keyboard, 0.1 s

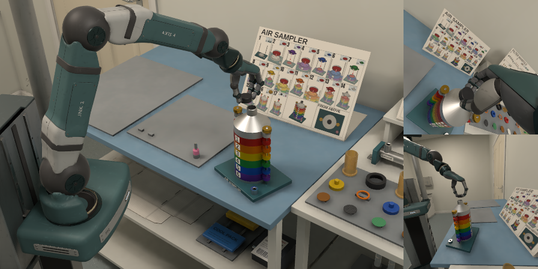R 80 804 1370, 0 100 1, 81 0 59, 28, tips 16 25 124, 24 68 125, 6 68 125. Base. Camera 1085, -3 56 83, 100 6 0

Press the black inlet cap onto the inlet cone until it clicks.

> d3 f1 s3 x15
